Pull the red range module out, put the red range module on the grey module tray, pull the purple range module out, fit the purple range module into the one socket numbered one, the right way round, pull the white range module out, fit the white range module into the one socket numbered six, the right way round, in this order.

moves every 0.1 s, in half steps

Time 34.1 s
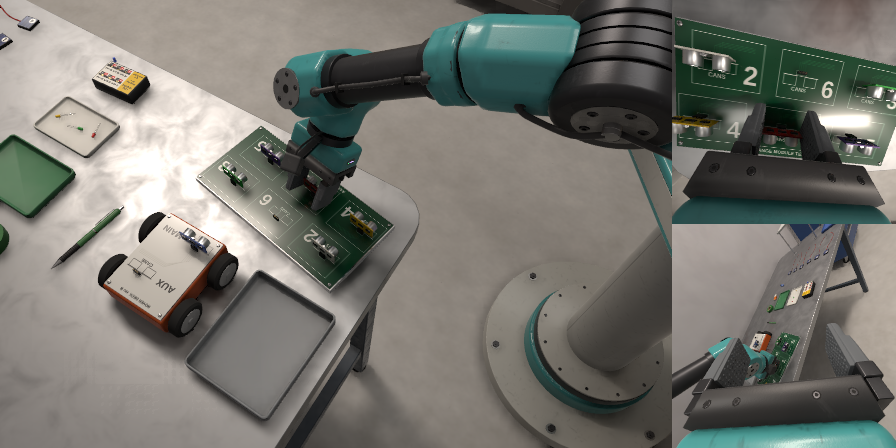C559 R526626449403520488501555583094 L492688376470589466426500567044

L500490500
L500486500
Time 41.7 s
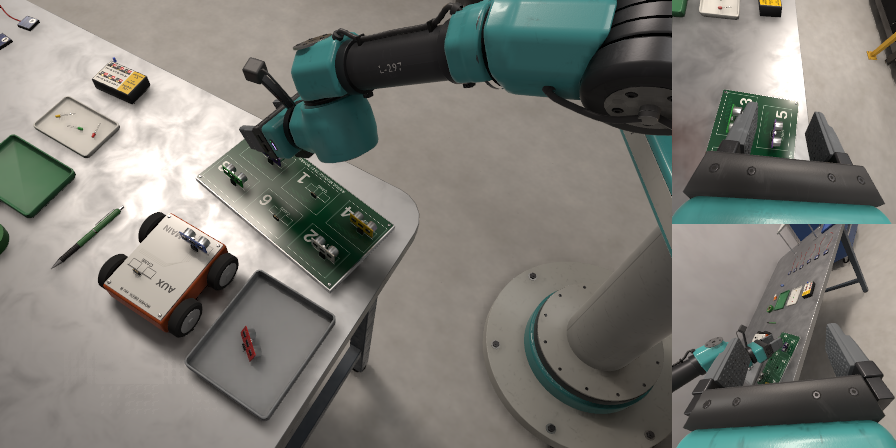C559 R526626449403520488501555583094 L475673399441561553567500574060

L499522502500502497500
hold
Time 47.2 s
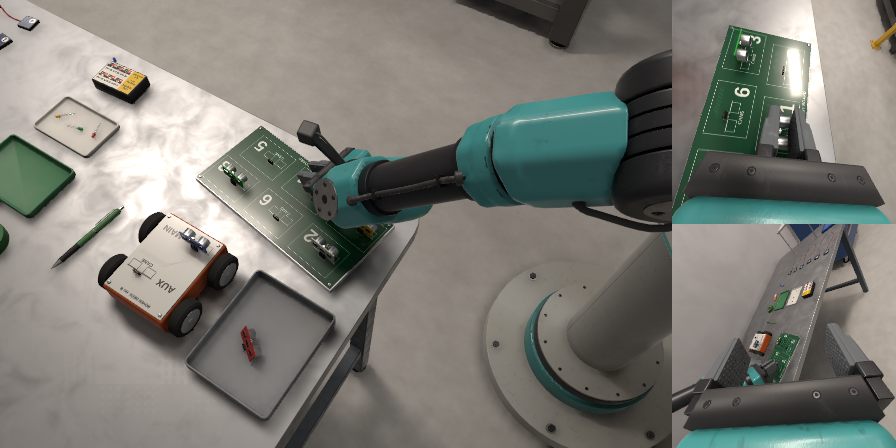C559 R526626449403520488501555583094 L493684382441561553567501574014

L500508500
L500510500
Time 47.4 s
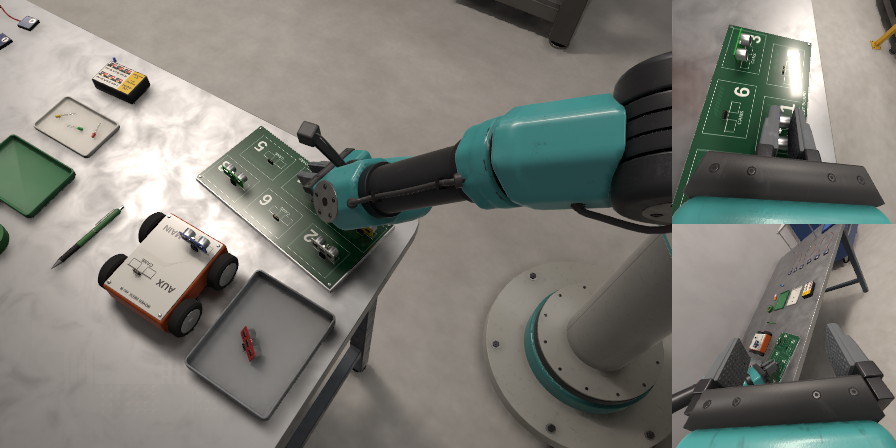C559 R526626449403520488501555583094 L493684382441561553567501574014

L500510500
L500512500
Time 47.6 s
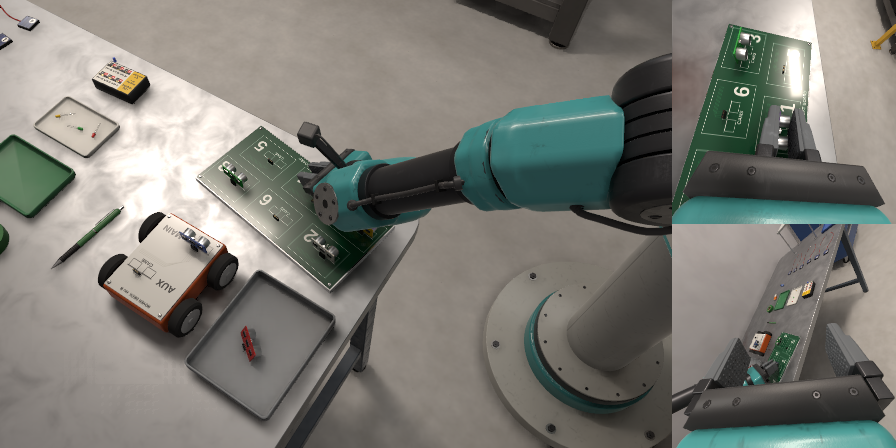C559 R526626449403520488501555583094 L493685382441561553567501574014

L500512500
L500512500
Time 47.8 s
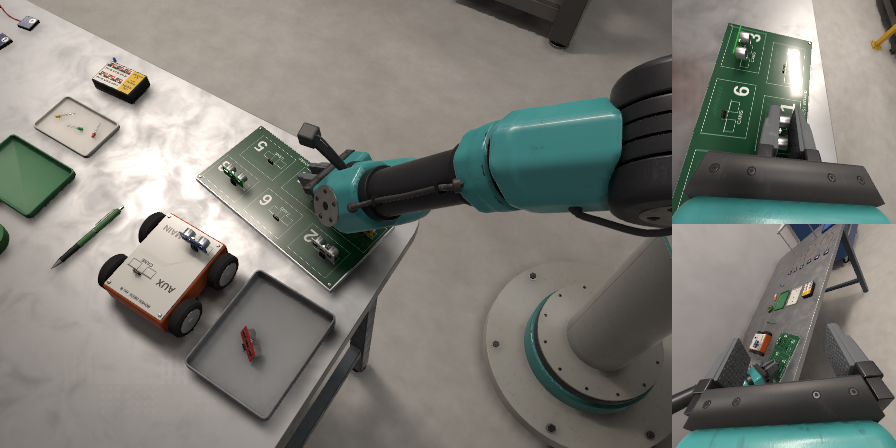C559 R526626449403520488501555583094 L493685382441561553567501574014

hold
hold
L500500500500500500500
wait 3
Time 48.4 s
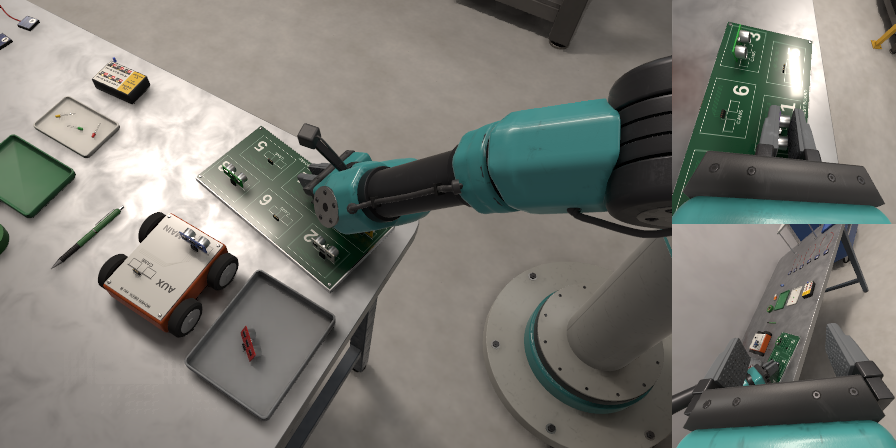C559 R526626449403520488501555583094 L493685382441561553567501574014

L500500500500500500520
hold
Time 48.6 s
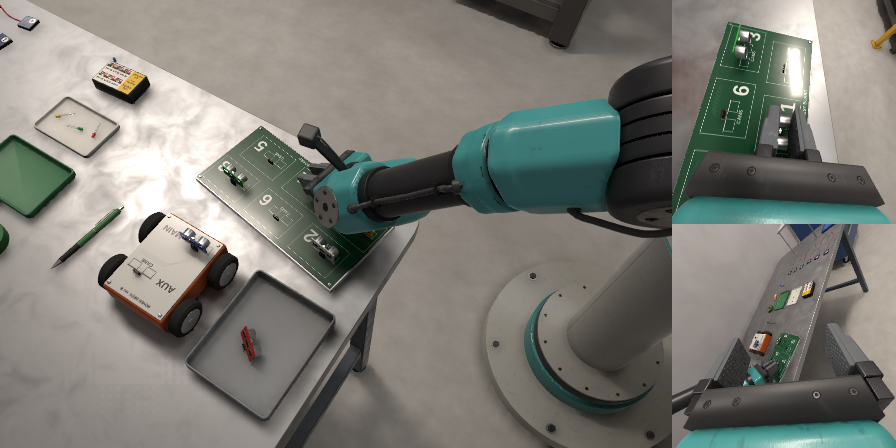C559 R526626449403520488501555583094 L493686382441561553567501574020

hold
hold
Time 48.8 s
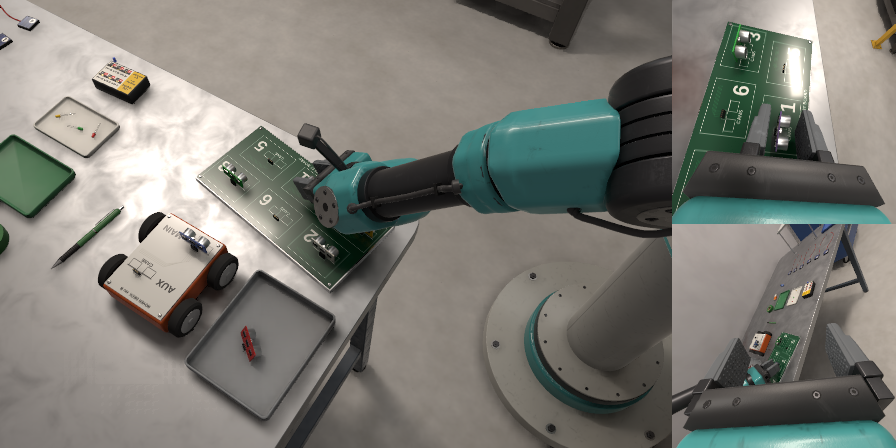C559 R526626449403520488501555583094 L493686382441561553567501574034

hold
hold
L500486500
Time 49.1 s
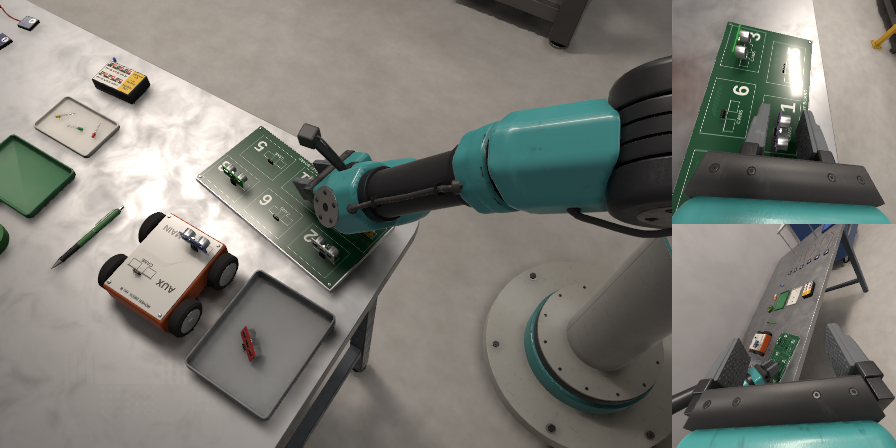C559 R526626449403520488501555583094 L493686382441561553567501574034

L500470497
L502454486
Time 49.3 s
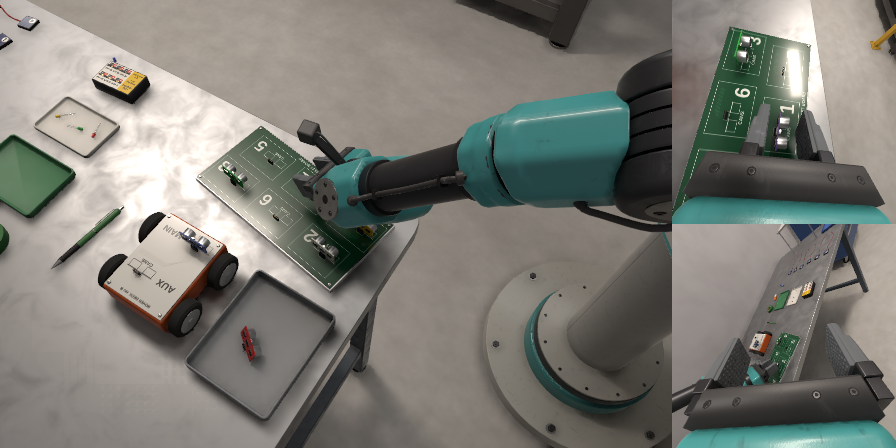C559 R526626449403520488501555583094 L493682382441561553567501574034

L505450470
L509466441502500501500
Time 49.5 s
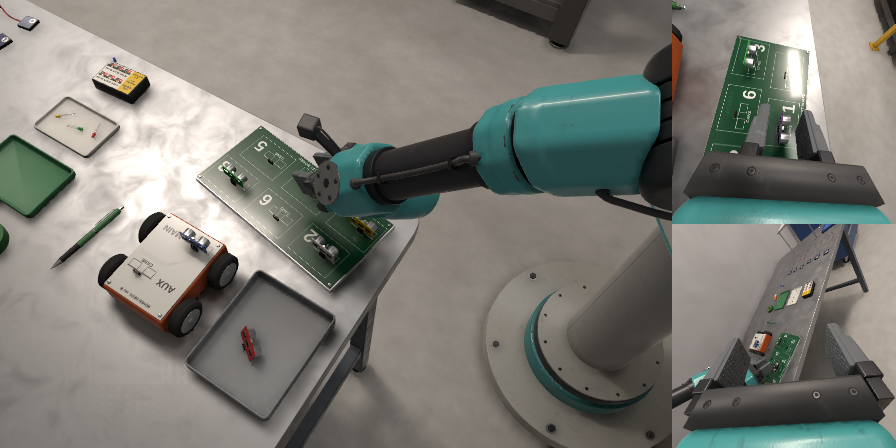C559 R526626449403520488501555583094 L493677378441561553567501574034

L512488417503500503500
L513500413505500504500
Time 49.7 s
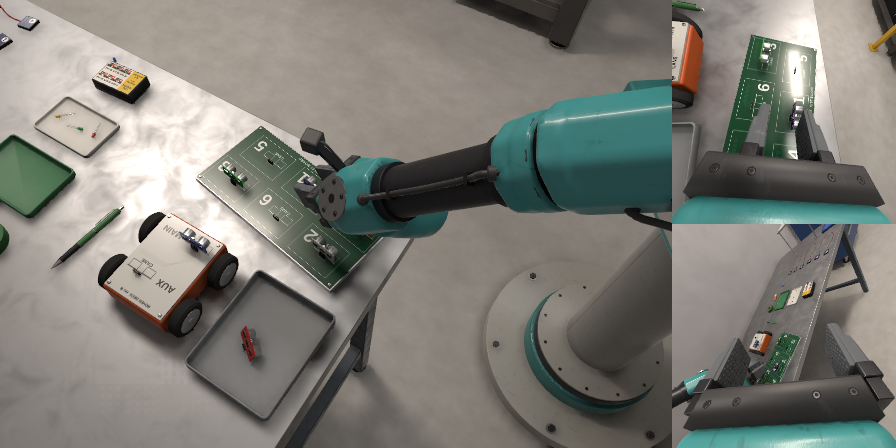C559 R526626449403520488501555583094 L494675369440560553567501574034

L512500423
L509502439503500503500
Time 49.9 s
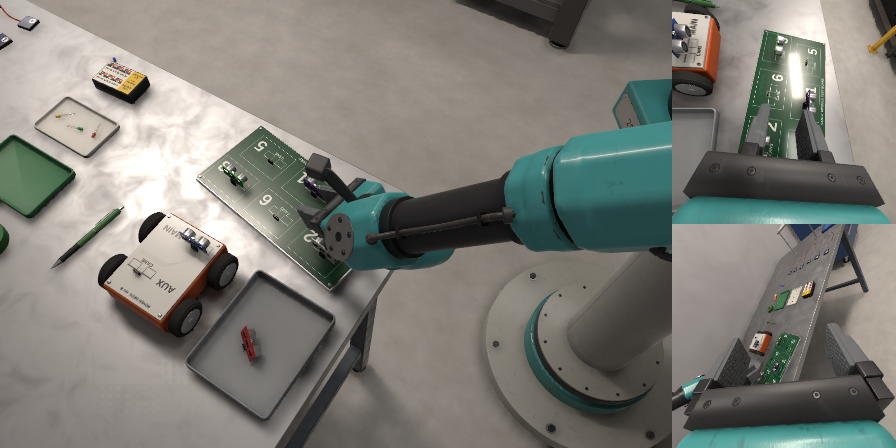C559 R526626449403520488501555583094 L496675360440558554567500574034

L506500460
L502500480
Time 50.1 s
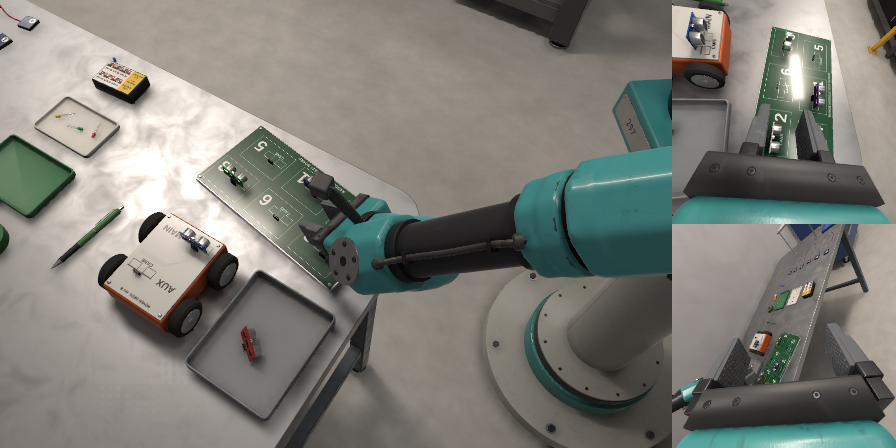C559 R526626449403520488501555583094 L496675356439557555567500574034

hold
hold
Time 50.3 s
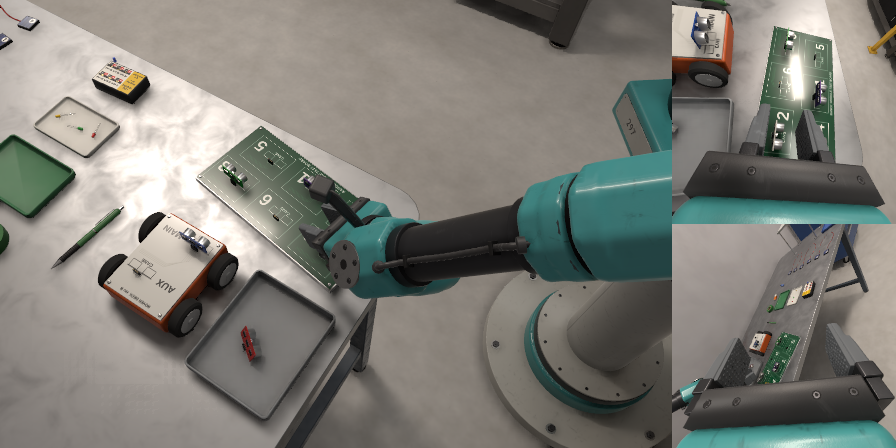C559 R526626449403520488501555583094 L496675355439557555567500574034

hold
hold
L500514500
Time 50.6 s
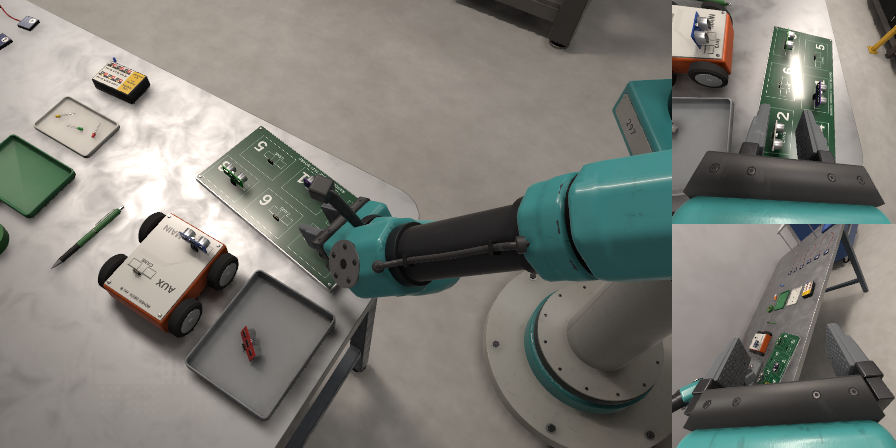C559 R526626449403520488501555583094 L496675355439557555567500574034

L500528500
L501534498
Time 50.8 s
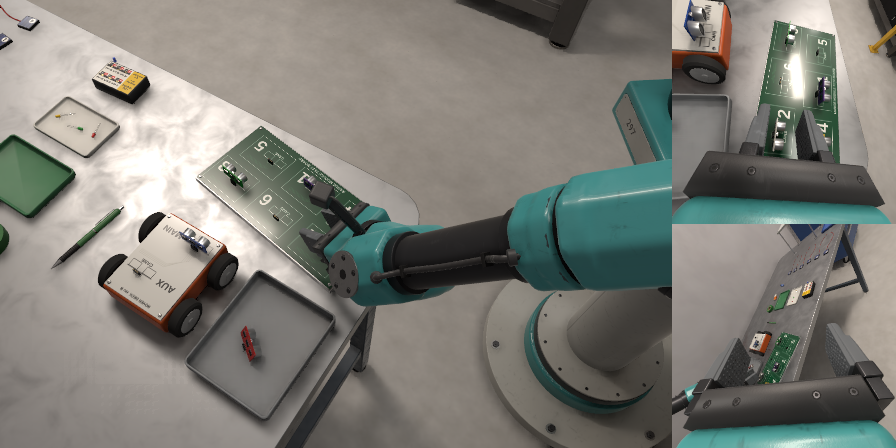C559 R526626449403520488501555583094 L496679355439557555567500574034

L500534497
L500534500
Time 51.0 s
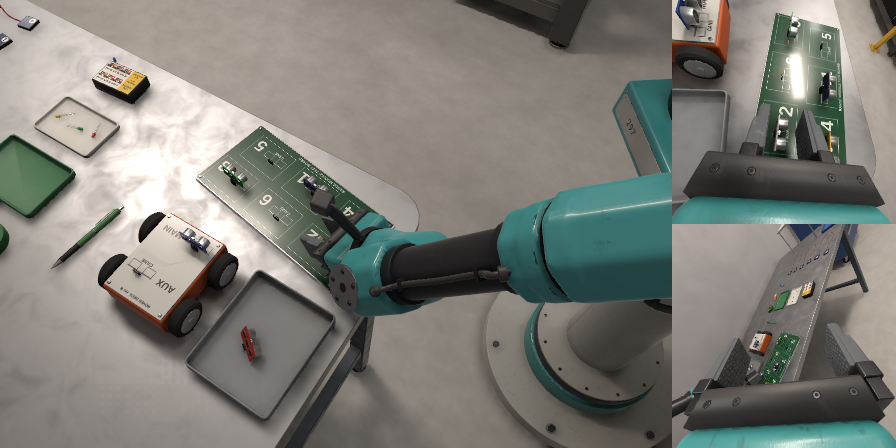C559 R526626449403520488501555583094 L496683355439558555567500574034

L500526500
L500514500
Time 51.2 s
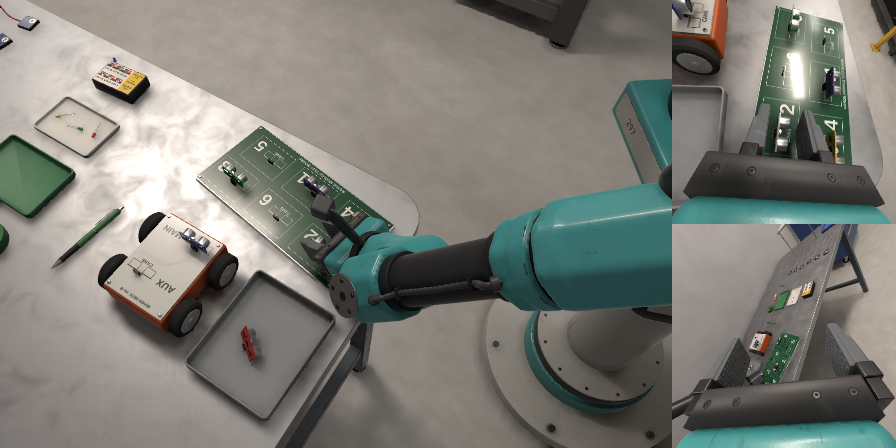C559 R526626449403520488501555583094 L496685355439557555567500574034

hold
L500500500
hold
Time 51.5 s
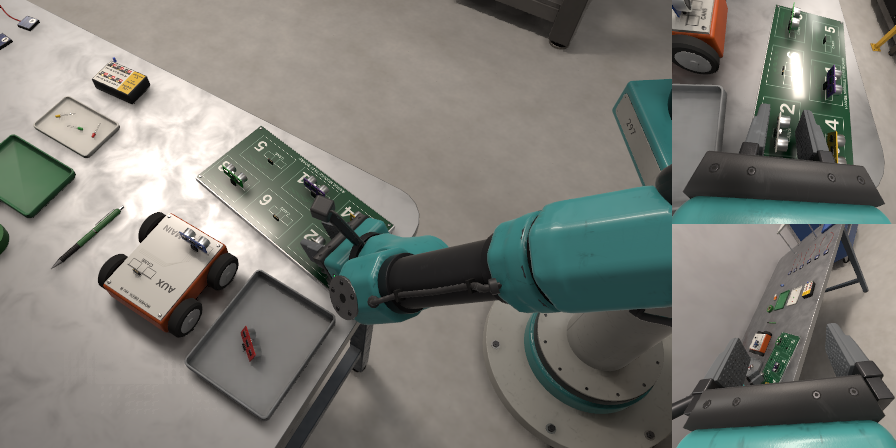C559 R526626449403520488501555583094 L496686355439557555567500574034

L500500500499500502466
hold
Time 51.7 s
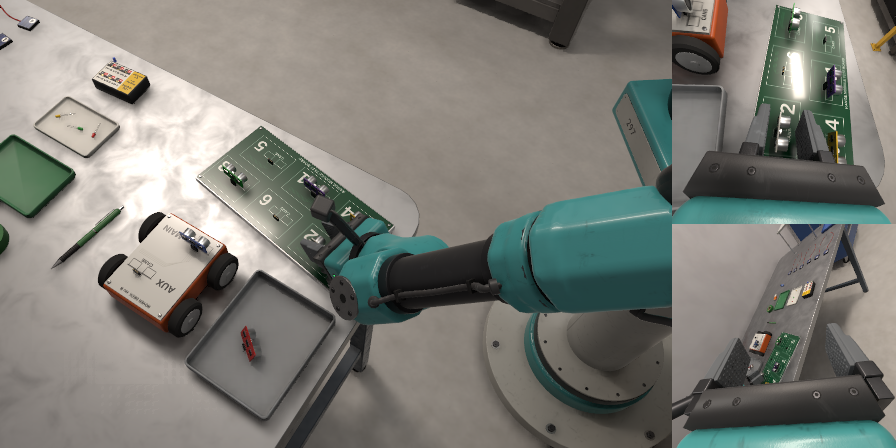C559 R526626449403520488501555583094 L496685355439557555567501574033

hold
hold
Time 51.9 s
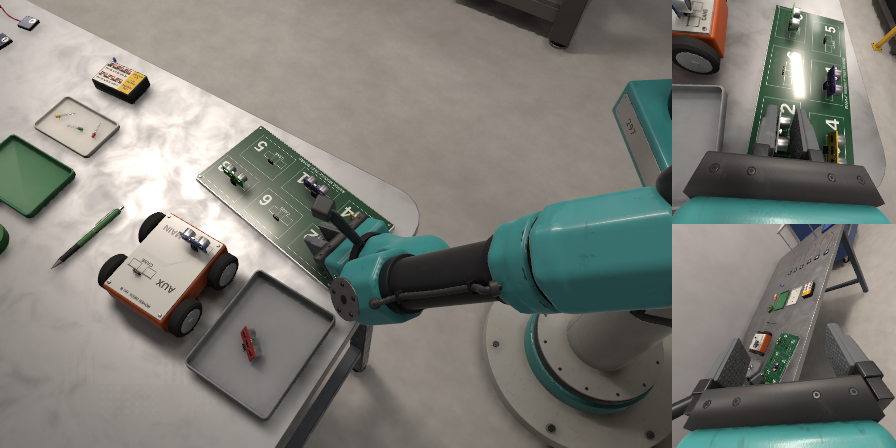C559 R526626449403520488501555583094 L496686355439557555567501574015

hold
hold
hold
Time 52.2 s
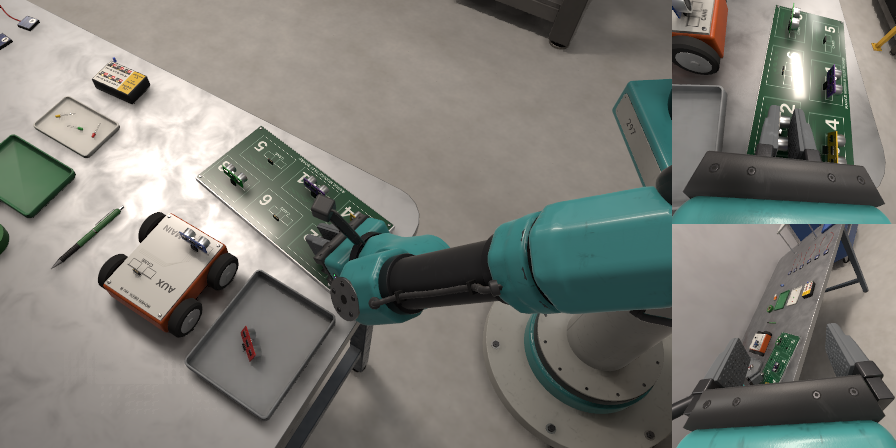C559 R526626449403520488501555583094 L496686355439557555567501574015

hold
L500496500
L500492500
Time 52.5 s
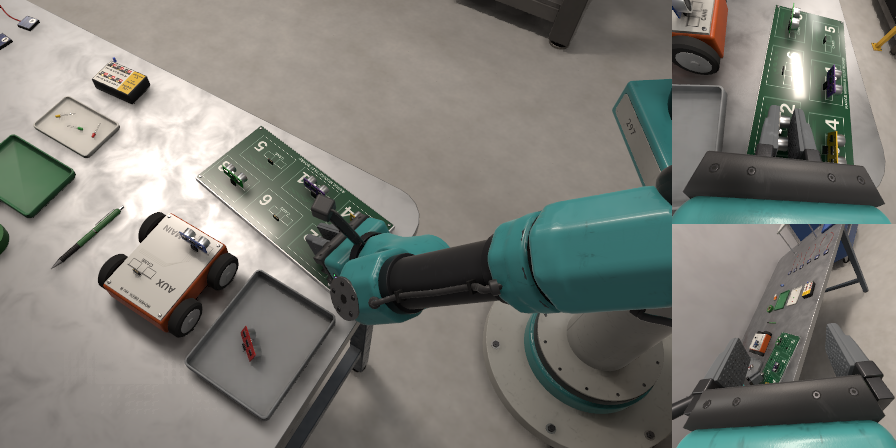C559 R526626449403520488501555583094 L496685355439557555567501574015

L500488500
L500484500
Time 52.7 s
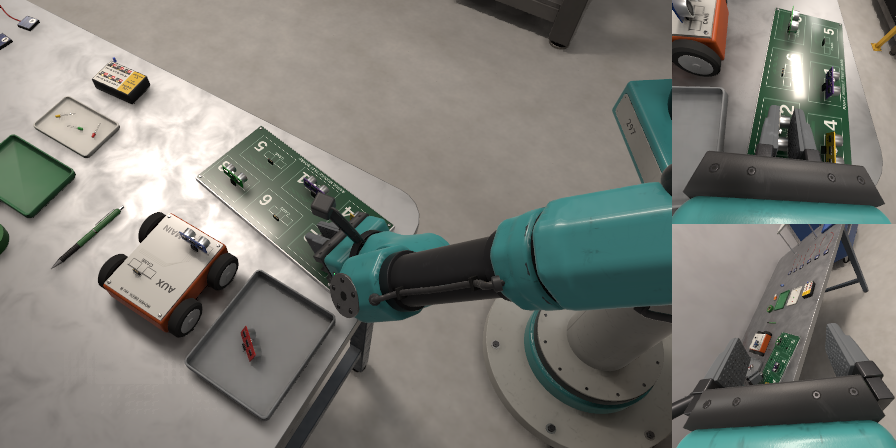C559 R526626449403520488501555583094 L496684355439557555567501574015

L500478500
L500476500
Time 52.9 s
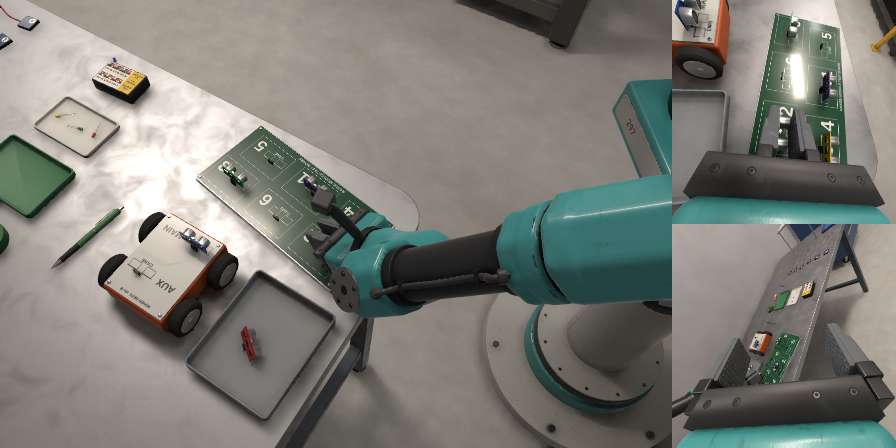C559 R526626449403520488501555583094 L496681355439557555567501574015

L500484500
hold
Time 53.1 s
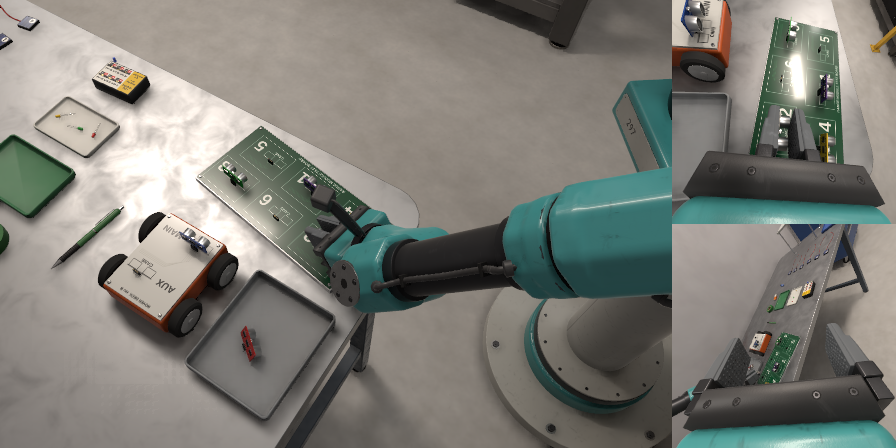C559 R526626449403520488501555583094 L496680355439557555567501574015

L500500500
hold
L500498500
L497482503
